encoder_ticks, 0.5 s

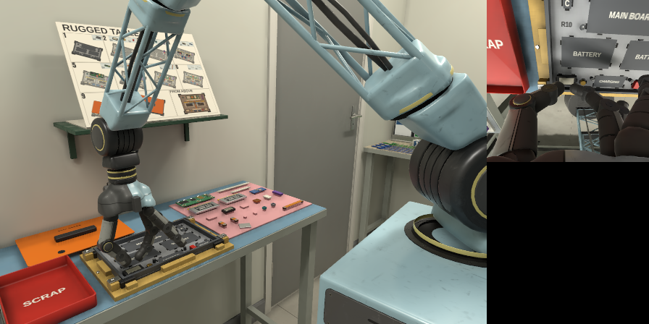R joints -42 41 -26 106 27 43 96, 640 245 63, -6 0 -100, -9 -100 1, 8, tips 0 -18 175, 30 123 158, 0 14 175, -30 110 169. Torso joints 479. Base. Camera -9 570 461, 66 -71 -25, -73 -68 0
1572,2511,1756,3256,2350,2536,3135,8,0,-18,175,30,123,158,0,14,175,-30,110,169,479,0,0,2048

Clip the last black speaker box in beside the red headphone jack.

1579,2501,1758,3256,2333,2544,3107,27,0,-27,176,30,124,157,0,25,178,-30,123,158,479,0,0,2048
